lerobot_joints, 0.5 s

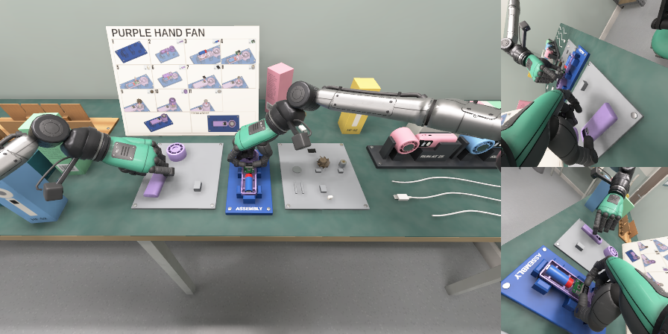R joints 96 30 -101 81 121 -48 -55, 529 5 31, 1 4 -100, -2 100 4, 6, tips 18 32 106, 18 61 107, 7 45 63, -10 43 56, -22 42 51. L joints 36 61 -32 102 98 -62 -84, 509 237 24, 39 -7 -92, 8 100 -4, 28, tips 16 -17 107, 16 -77 107, 6 -43 74, -10 -40 66, -21 -39 59. Torso joints 211. Base. Head 0 39. Camera 153 0 452, 67 0 -75, 0 -100 0
{"right_j1.pos": 95.6, "right_j2.pos": 29.5, "right_j3.pos": -101.2, "right_j4.pos": 80.8, "right_j5.pos": 120.5, "right_j6.pos": -48.4, "right_j7.pos": -54.8, "right_grip.pos": 6, "right_thumb_x.pos": 17.9, "right_thumb_y.pos": 32.0, "right_thumb_z.pos": 105.6, "right_index_x.pos": 18.0, "right_index_y.pos": 61.1, "right_index_z.pos": 107.2, "right_middle_x.pos": 6.6, "right_middle_y.pos": 45.2, "right_middle_z.pos": 62.8, "right_ring_x.pos": -9.9, "right_ring_y.pos": 42.9, "right_ring_z.pos": 55.8, "right_little_x.pos": -21.8, "right_little_y.pos": 41.6, "right_little_z.pos": 51.1, "left_j1.pos": 36.4, "left_j2.pos": 61.2, "left_j3.pos": -31.5, "left_j4.pos": 101.7, "left_j5.pos": 97.9, "left_j6.pos": -62.2, "left_j7.pos": -84.4, "left_grip.pos": 29, "left_thumb_x.pos": 16.3, "left_thumb_y.pos": -17.1, "left_thumb_z.pos": 106.9, "left_index_x.pos": 16.2, "left_index_y.pos": -76.7, "left_index_z.pos": 107.3, "left_middle_x.pos": 6.5, "left_middle_y.pos": -43.5, "left_middle_z.pos": 74.0, "left_ring_x.pos": -9.6, "left_ring_y.pos": -39.8, "left_ring_z.pos": 65.6, "left_little_x.pos": -21.5, "left_little_y.pos": -39.0, "left_little_z.pos": 59.4, "t1.pos": 211.3, "forward.pos": 0.0, "left.pos": 0.0, "turn_left.pos": 0.0, "pan.pos": 0.0, "tilt.pos": 39.0}

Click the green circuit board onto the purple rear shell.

{"right_j1.pos": 95.6, "right_j2.pos": 29.6, "right_j3.pos": -101.2, "right_j4.pos": 81.0, "right_j5.pos": 120.1, "right_j6.pos": -48.9, "right_j7.pos": -54.4, "right_grip.pos": 6, "right_thumb_x.pos": 17.9, "right_thumb_y.pos": 31.0, "right_thumb_z.pos": 105.5, "right_index_x.pos": 18.1, "right_index_y.pos": 62.2, "right_index_z.pos": 107.2, "right_middle_x.pos": 6.6, "right_middle_y.pos": 44.4, "right_middle_z.pos": 62.5, "right_ring_x.pos": -10.0, "right_ring_y.pos": 42.3, "right_ring_z.pos": 56.0, "right_little_x.pos": -21.0, "right_little_y.pos": 40.7, "right_little_z.pos": 51.7, "left_j1.pos": 36.6, "left_j2.pos": 61.3, "left_j3.pos": -31.5, "left_j4.pos": 101.8, "left_j5.pos": 97.9, "left_j6.pos": -62.4, "left_j7.pos": -84.2, "left_grip.pos": 29, "left_thumb_x.pos": 16.3, "left_thumb_y.pos": -17.3, "left_thumb_z.pos": 106.9, "left_index_x.pos": 16.3, "left_index_y.pos": -76.8, "left_index_z.pos": 107.3, "left_middle_x.pos": 6.5, "left_middle_y.pos": -43.5, "left_middle_z.pos": 74.1, "left_ring_x.pos": -9.6, "left_ring_y.pos": -39.8, "left_ring_z.pos": 65.7, "left_little_x.pos": -21.3, "left_little_y.pos": -39.1, "left_little_z.pos": 59.4, "t1.pos": 210.4, "forward.pos": 0.0, "left.pos": 0.0, "turn_left.pos": 0.0, "pan.pos": 0.0, "tilt.pos": 39.0}
